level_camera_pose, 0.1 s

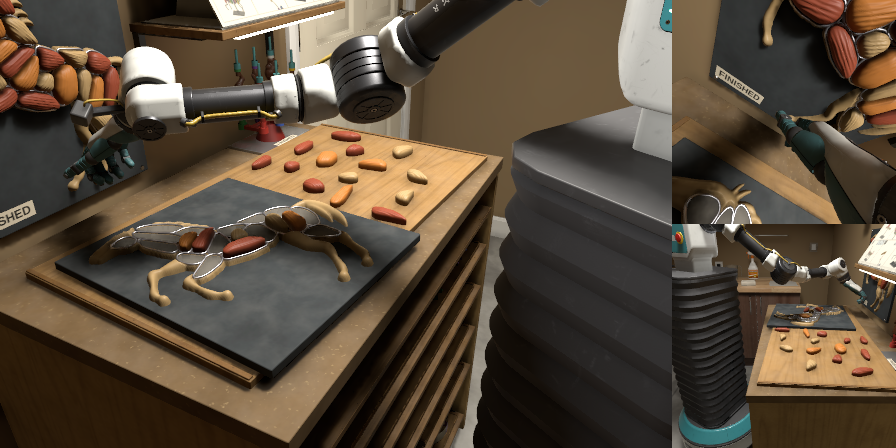R -366 390 847, 0 100 0, -83 0 56, 0, tips 64 96 80, 23 80 105, 5 84 111, -14 78 106, -31 68 91. Base. Camera 471, -1 47 88, 100 1 0
R409597462500600500417500556000t500500500i500500500m500500500r500500500l500500500 B500500500

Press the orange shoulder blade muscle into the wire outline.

R408601462497600502417496556000i500499501l500499499
